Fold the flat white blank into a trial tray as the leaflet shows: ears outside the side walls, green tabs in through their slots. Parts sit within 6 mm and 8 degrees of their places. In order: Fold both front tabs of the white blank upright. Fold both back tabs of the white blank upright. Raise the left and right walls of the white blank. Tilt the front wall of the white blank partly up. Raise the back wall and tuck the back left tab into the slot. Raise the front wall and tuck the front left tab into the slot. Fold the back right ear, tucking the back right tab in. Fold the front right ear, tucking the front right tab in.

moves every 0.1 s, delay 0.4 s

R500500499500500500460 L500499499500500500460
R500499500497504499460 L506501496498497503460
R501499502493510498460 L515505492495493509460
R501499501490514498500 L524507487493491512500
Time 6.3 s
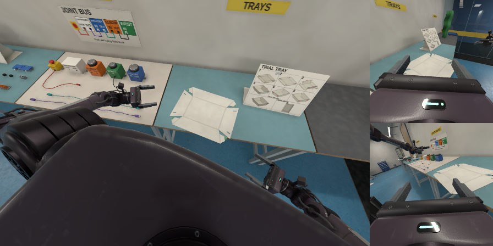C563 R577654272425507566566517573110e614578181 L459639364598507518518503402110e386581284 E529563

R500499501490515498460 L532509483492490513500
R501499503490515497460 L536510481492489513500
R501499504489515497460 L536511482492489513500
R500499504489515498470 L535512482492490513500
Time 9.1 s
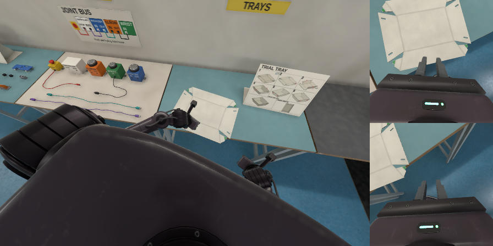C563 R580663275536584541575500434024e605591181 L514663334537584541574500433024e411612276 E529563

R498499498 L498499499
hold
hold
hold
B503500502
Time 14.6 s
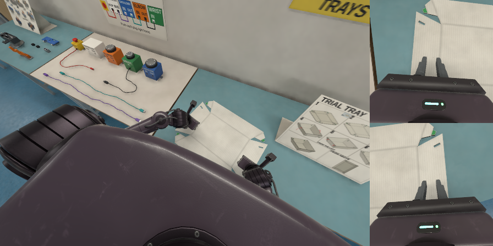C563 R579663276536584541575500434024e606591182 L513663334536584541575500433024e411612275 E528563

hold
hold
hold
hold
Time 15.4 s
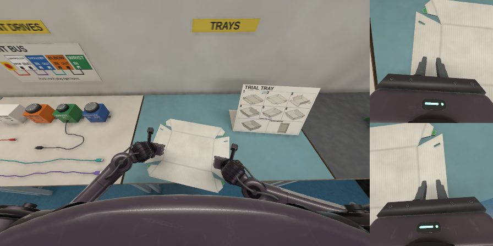C555 R550666306512584553597500477024e617594236 L463665327513584553597500476024e401615227 E500554

R499518501 L498519501
R499521502 L498522501500499500500
R499520502 L498521501
R499515500 L499516500
R499510500500499500500 L499511497
R498505503500496500500 L497505491500496500500
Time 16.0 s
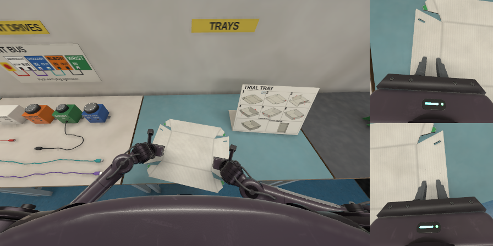C555 R549670307512584553597500477024e616596237 L462670327513584553597500477024e400614228 E500554

R496504508499492500500 L494505483499492500500
R495504512500490500500 L492505480498491500500e495495488
R495504514500490500500 L491505479498491500500e496496489
R495504513500490500500 L492505479498490500500
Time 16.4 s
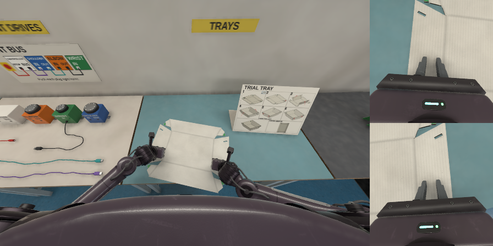C555 R549676308512584553597500478024e614598237 L462676328512583554597500478024e399614230 E500554

R496504512500491500500 L492505480498491500500
R498504509500494500500 L495505486499494501500
hold
L499505496498500500500
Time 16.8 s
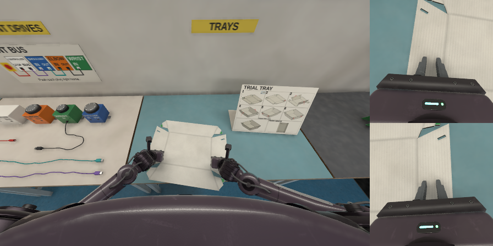C554 R547676313505584554600500491024e615598238 L459676322506583556600500490024e397612227 E500554

L499505496
hold
hold
L500505497e494496510
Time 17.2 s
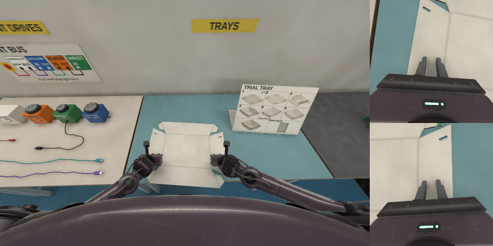C555 R546676316500584554600500499024e615597238 L457676318500583556600500499024e395610226 E500554

Le486490520
R500504501 Le484487524
Le485487524
Le487487524
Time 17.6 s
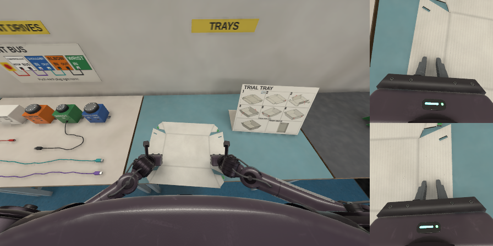C555 R546676316500584554600500499024e615597238 L457676317501583556600500499024e394610225 E500554

Le489488523
L501505497e491488522
Le492488522
Le494488521
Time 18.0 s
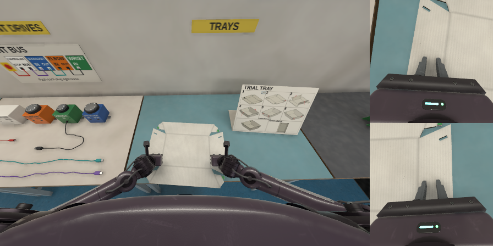C555 R546676316500584555600500499024e615598238 L457676317501583556600500499024e388605236 E500554

Le495488520
Le496488520
Le497489520
Le498489520
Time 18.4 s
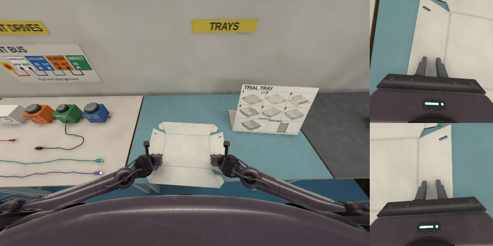C555 R546676316500584555600500499024e615597238 L457676317500583556600500499024e384599246 E500554

Le499489520
Le500489519
Le501489519
L501505495e502490517
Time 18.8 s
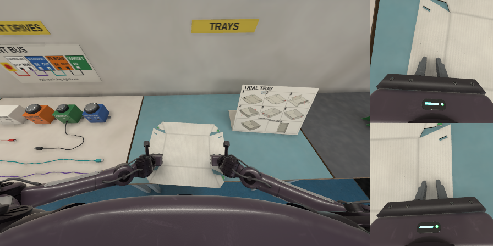C555 R546676316500584555600500499024e615598238 L457676317500583556600500500024e382593255 E500554

R499504504500498500500 L500505490499499500500e501495509
R499504506500496500500 L499505484498497500500e500499501
R498504507500496500500 L498505481498496500500
R498503506500496500500 L497504482498496500500
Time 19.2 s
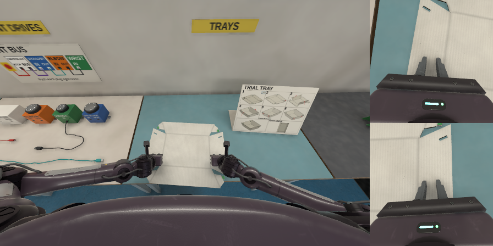C555 R546676316501584555600500499024e615597238 L457676317500583556600500500024e381588263 E500554

R499497504 L498498488
R500491501499499500500 L500492492497500499500
R501486493495500501500 L501487493494501498500
R502486486491500501500e498504491 L500487490491501498500
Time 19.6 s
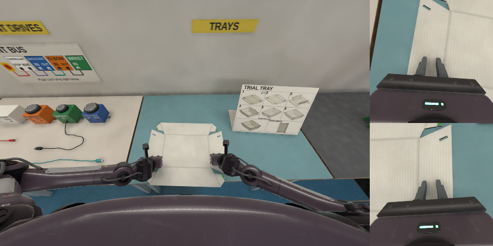C555 R545676317498584554600500504024e615598238 L456676313498583556600500504024e381586265 E500554

R505488479489501501500e494509490 L496489485489502498500
R507492471486501502500e493509492 L492492479486502497500
R509496465485501502500e493508495 L490496475485502498500
R510500463484502501500e494508498 L490499472484502498500
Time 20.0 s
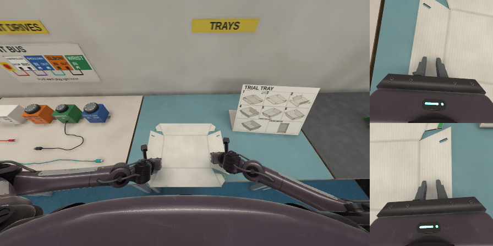C555 R545673316496586551600501506024e616596237 L456673309498586552600499505024e379585261 E500554

R509501462484501501500 L490501471484502497500
R509502462484501501500e503496507 L491502472485503497500
R508503465484501501500e508491513 L492502474485503497500
R506502472484501502500e506492518 L494502479485502497500
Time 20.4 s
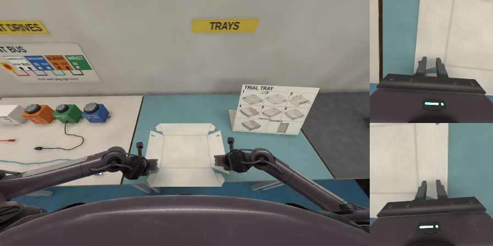C555 R548669305494594534600505504024e614599233 L453669301502594534600497502024e378584257 E500554

R505502481487501501500e503496516 L496502486487502498500
R503501491 L499501493
R501500497498500500500
hold
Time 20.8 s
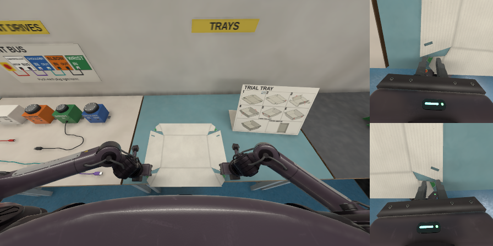C555 R551670290492599512600508501024e615597235 L449670290507599512600493500024e376581256 E500554

hold
R499512499e501497503 L499512500
R500523500e503495505 L499523501
R501520501e503496505 L499520501
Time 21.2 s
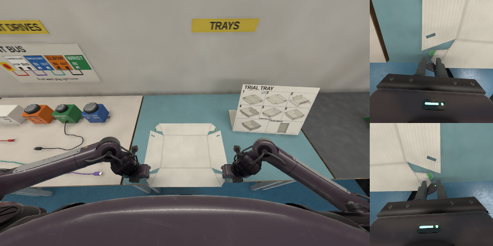C555 R553670284491600500600509499024e616596239 L448670286509600500600491499024e376581256 E500554

R499510500e501498504 L501510500
R494503499 L505503499
R490502498 L510502499
R488502498 L514502499
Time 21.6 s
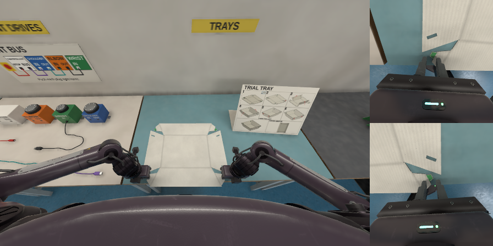C555 R553675285491600500600509499024e617595240 L447676286509600500600491499024e377583257 E500554

R490502499 L513502499
R491502499500500500500 L511502499500500499500
R491502499500500499500e494506509 L511501499500500501500
R491501498500500495500e490507520 L511501499500500505500
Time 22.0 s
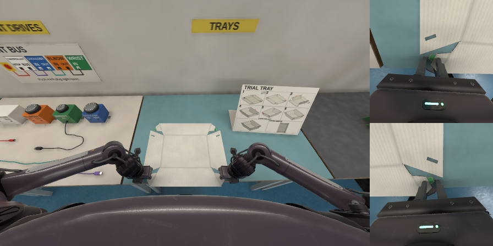C555 R551678285492600500600508499024e616595242 L448678287508600500600492499024e378585258 E500554

R489500498500500492500e487504536 L511500498499501508500e520515525
R486498498500499493500e488492549 L511499498499501507500e521510528
R489498498500499494500e491480552 L511498498500501506500e518506525
R494498498500500497500e495481536 L509498498501501502500e512501517
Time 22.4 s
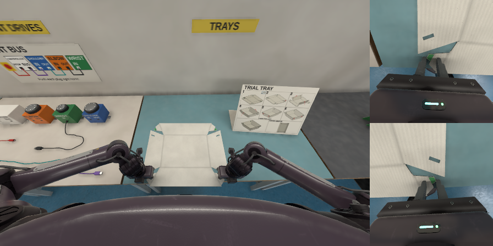C555 R550678286495600500600505499025e614597245 L450678287504600500600496500025e381588260 E500554

R496499498e501487514 L507499498e502496507
R501500498500500507500e515483494 L501500498500500493500e486486493
R506501498500499512500 L496501499500500488500e473475481
R507500498500499510500 L495500500500501490500e477478482
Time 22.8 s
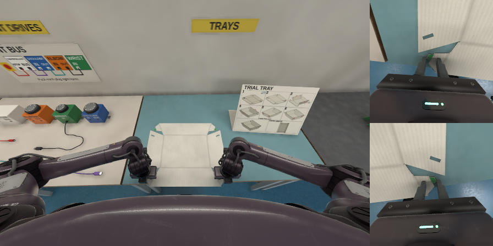C555 R549677285511599500599489499027e610594264 L450677286488599500599512500027e388592271 E500554

R505499499500500505500 L495499499501501495500
hold
hold
hold
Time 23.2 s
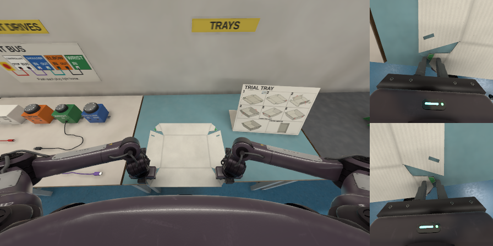C555 R551677284505600500600495499024e615586262 L449677286495600500600505500024e384586268 E500554

hold
hold
hold
R500503500500500498500 L499502500499499495500
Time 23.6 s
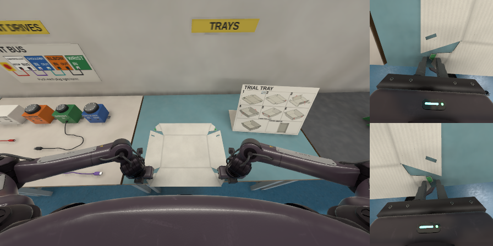C555 R552677285500600500600500499024e618583260 L448677286500600500600500499024e381583266 E500554

R499506501500500497500 L499504501500499490500
R498507500501500497500 L502503501501500493500
R499508500 L507502500
R499509500 L509500499499500502500
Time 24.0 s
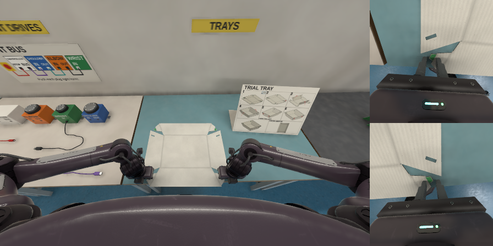C555 R552677285500600500600500499024e618583260 L448677286500600500600500499024e381583266 E500554

L509498499499500505500
L507496499500500506500
L508495498500500504500
L510496497
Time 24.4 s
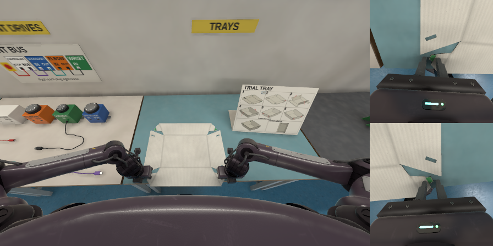C555 R553678286504600501600496499023e617585263 L449678287508600501600492499024e378581263 E500554

L512497497500501500500
L511499498
L509501499
L506504499
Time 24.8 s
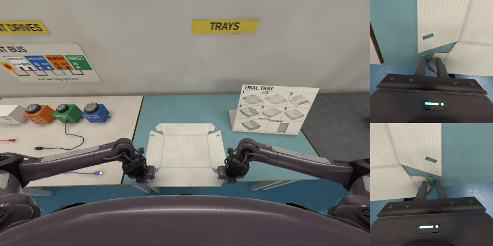C555 R553678285504600500600496499023e617585262 L450677287500600500600500500025e383585268 E500554

L504506499
L502507500
R499508500500501501500 L502509500
R499506500499501507500 L501509500
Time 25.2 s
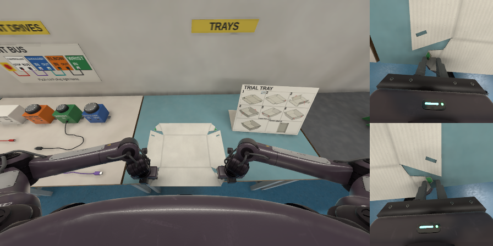C555 R552678286503600500600497499023e616585262 L454676286499600500600501499024e385587271 E500554

R498503500499500512500 L501509500
R495502500500500509500
R491501500501500502500
R489500499500500497500
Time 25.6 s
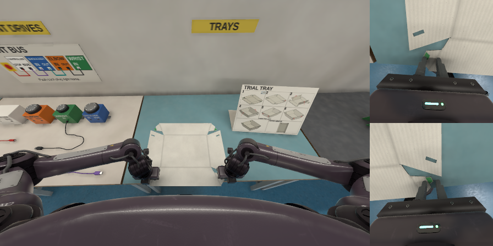C554 R552678286502600500600498499023e617585262 L455678286499600500600501499025e386588272 E500554

R491498499500500495500
R492496499500500495500
R491496498500500496500
R489496497
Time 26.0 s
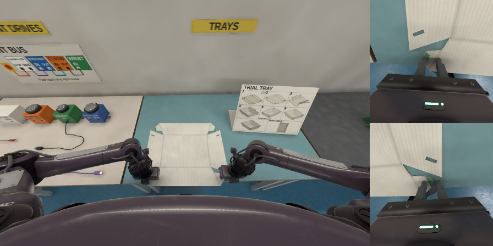C554 R551678286492600500600508499024e620581258 L454678286498600500600502499025e386588272 E500554

R487497497
R488499498
R491502499
R493504499
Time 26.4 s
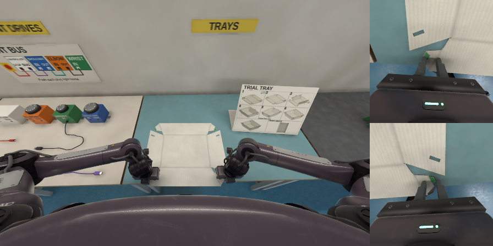C555 R549677285501600500600499498026e615586263 L454678286498600500600502499025e386588271 E500554

R495506499
R498507500
R499509500500500500500
R499509500
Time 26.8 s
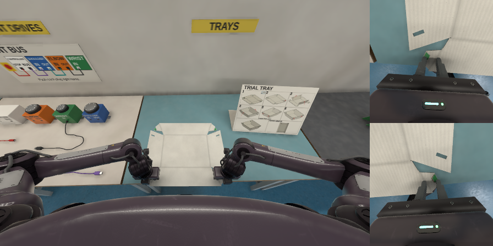C555 R546676284500600500600500499025e614588265 L455678286498600500600502499025e386588271 E500554

R499509500 L501507500
L501497500
L501485502
L500480512500500498500e496484509
